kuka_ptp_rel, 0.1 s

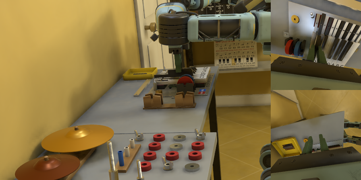R joints 139 55 -98 115 -80 91 -31, 470 -256 105, 1 0 -100, -100 -1 -1, 23. L joints 128 21 -89 107 -85 91 -93, 449 38 74, 1 0 -100, 1 -100 0, 10. Torso joints 317. Base. Camera 146 1732 468, 27 -93 -26, -96 -25 -11

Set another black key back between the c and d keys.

L: PTP_REL {A1 -0.07, A2 0.00, A3 -0.03, A4 0.01, A5 -0.07, A6 -0.03, A7 -0.22}
L: GRIP(0.2)
